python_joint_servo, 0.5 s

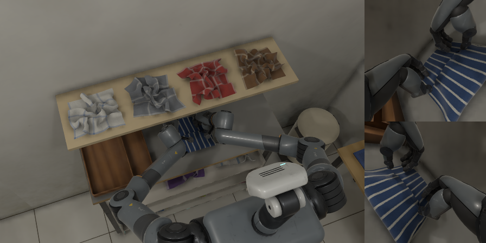R joints 36 36 -64 83 24 -43 47, 614 -91 32, -1 0 -100, 94 34 -1, 26, tips 17 26 123, 25 68 124, 6 68 124, -15 68 121. L joints 42 31 -70 79 23 -44 53, 618 41 36, -1 0 -100, -94 35 1, 25, tips 17 -26 124, 25 -67 125, 6 -68 125, -14 -68 121. Torso joints 707. Base. Camera -73 291 1501, 44 -19 -88, -34 -94 3
right.servo_j([0.630, 0.625, -1.115, 1.445, 0.420, -0.756, 0.812])
right.gripper.move(0.026)
right.move_thumb(0.017, 0.026, 0.123)
right.move_index(0.025, 0.068, 0.124)
right.move_middle(0.006, 0.068, 0.124)
right.move_ring(-0.015, 0.068, 0.121)
left.servo_j([0.733, 0.541, -1.220, 1.378, 0.409, -0.774, 0.919])
left.gripper.move(0.025)
left.move_thumb(0.017, -0.026, 0.124)
left.move_index(0.025, -0.067, 0.125)
left.move_middle(0.006, -0.068, 0.125)
left.move_ring(-0.014, -0.068, 0.121)
torso.move(0.707)
base.move(0.000, 0.000, 0.000)

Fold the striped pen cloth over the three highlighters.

right.servo_j([0.681, 0.588, -1.115, 1.356, 0.468, -0.729, 0.770])
right.gripper.move(0.034)
right.move_thumb(0.017, 0.022, 0.123)
right.move_index(0.026, 0.072, 0.124)
right.move_middle(0.006, 0.072, 0.124)
right.move_ring(-0.015, 0.072, 0.121)
left.servo_j([0.790, 0.511, -1.235, 1.286, 0.463, -0.730, 0.890])
left.gripper.move(0.033)
left.move_thumb(0.017, -0.022, 0.124)
left.move_index(0.026, -0.072, 0.125)
left.move_middle(0.006, -0.073, 0.125)
left.move_ring(-0.014, -0.072, 0.121)
torso.move(0.705)
